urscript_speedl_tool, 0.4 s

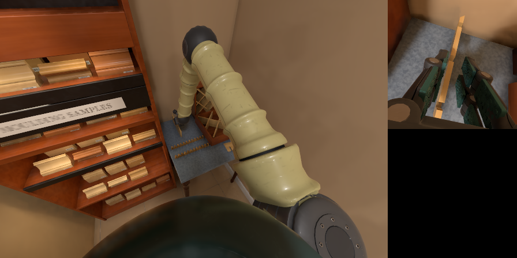R -136 737 790, -29 72 63, 91 0 42, 23. Base. Head -25 46. Camera 1688, 0 72 69, 100 0 0

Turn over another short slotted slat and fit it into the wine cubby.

speedl(in_tool([-0.002, 0.000, 0.005, 0.00, 0.00, 0.00]), a=5)
rq_move(203)
set_base([0.000, 0.000, 0.000])
set_head([0.00, 0.00])
